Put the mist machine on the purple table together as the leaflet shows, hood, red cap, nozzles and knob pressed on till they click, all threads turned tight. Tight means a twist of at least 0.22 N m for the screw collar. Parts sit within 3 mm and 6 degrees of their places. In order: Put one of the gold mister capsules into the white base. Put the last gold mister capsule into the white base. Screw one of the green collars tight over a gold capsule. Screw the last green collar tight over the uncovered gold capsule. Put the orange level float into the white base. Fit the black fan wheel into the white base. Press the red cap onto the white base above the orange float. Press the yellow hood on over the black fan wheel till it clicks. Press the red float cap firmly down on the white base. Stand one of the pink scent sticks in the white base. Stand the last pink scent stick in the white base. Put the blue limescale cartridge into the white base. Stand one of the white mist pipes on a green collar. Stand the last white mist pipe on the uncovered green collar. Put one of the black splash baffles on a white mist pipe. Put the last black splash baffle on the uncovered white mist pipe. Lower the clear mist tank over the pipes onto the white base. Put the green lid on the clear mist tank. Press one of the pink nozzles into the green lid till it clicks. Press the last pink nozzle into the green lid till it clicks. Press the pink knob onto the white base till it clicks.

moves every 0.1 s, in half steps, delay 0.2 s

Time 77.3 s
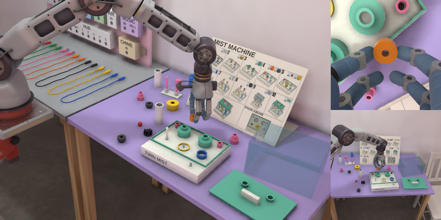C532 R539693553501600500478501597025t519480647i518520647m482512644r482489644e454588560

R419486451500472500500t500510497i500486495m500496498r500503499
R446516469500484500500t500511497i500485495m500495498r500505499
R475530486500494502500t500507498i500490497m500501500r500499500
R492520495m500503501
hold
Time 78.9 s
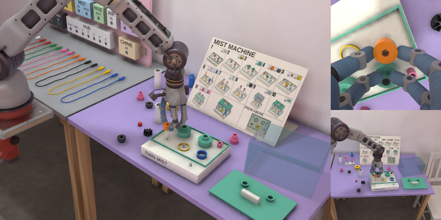C532 R517694540500600498454502589025t519480647i518520647m482512644r482488644e442575554

R500512500
R500510500
R500510500
R500512500
R500512500
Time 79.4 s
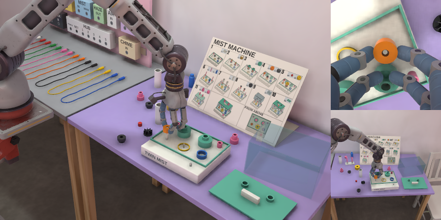C532 R517697540500600498454502589025t519480647i518520647m482512644r482488644e444576554

R500512500
R500510500
R500512500
R500512500
R500512500
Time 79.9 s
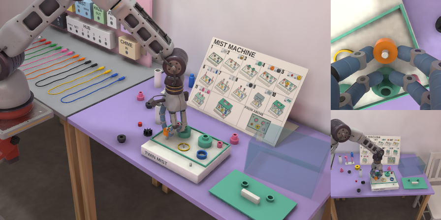C532 R517700540500600498454502589025t519480647i518520647m482512644r482488644e445577554

R500510500
R500510500
R500512500t500508497i500488496m500498499r500502499
R500512500t500510497i500486496m500497499r500504499
R500510502t500511496i500485495m500495498r500505498
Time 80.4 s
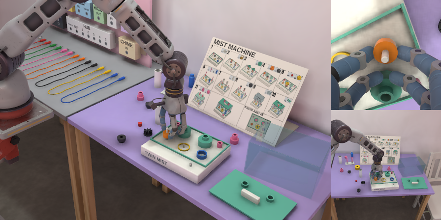C532 R517702540500600498454502589025t519480647i518520647m482512644r482488644e446579553

Rt500512496i500483494m500495499r500506498
Rt500513495i500481493m500495498r500506497
Rt500514495i500480493r500506498
Rr500504499
Rt500507498i500490497m500499500r500502500
Rt500499500i500501500m500500501r500499500
